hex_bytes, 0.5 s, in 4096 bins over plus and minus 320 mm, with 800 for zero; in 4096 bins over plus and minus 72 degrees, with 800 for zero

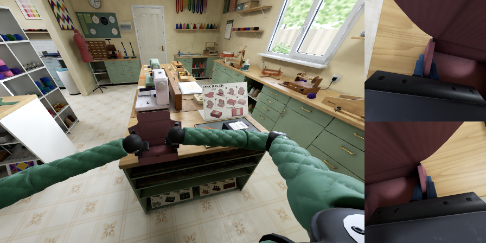R -47 581 546, -9 84 54, 98 -1 18, 9. L -253 598 508, -10 84 54, 98 0 19, 9. Base. Head -14 36. Camera 620, 0 59 80, 100 0 0

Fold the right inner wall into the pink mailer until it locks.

7AC7FC8B27FD865809ED87FF8017FC800800800FFF800800800800800
